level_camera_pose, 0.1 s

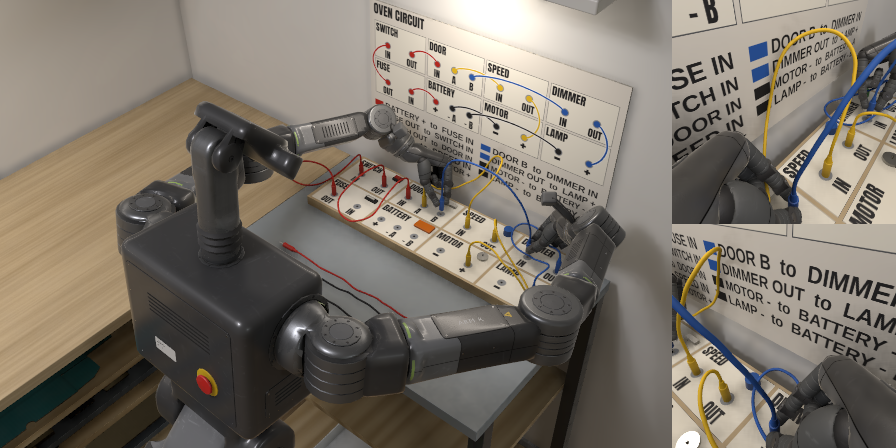R 352 1128 1222, -53 82 19, 38 3 93, 0, tips 15 35 125, 16 56 126, 7 44 67, -10 42 60, -22 40 54. L 180 1126 1379, 17 82 -55, -96 1 -27, 0, tips 14 -36 125, 16 -57 127, 7 -44 68, -10 -42 60, -22 -40 55. Base. Camera 1186, -3 65 76, 100 5 0
R588782556447582519538503593000t500500500i500500500m500500500r500500500l500500500 L545781595517582445404501473000t500500500i500500500m500500500r500500500l500500500 B500500500

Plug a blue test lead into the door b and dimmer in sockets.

Rt501506499i501493498m500500499r500500499 L545782595t501491498i501508498m500500499l501500500
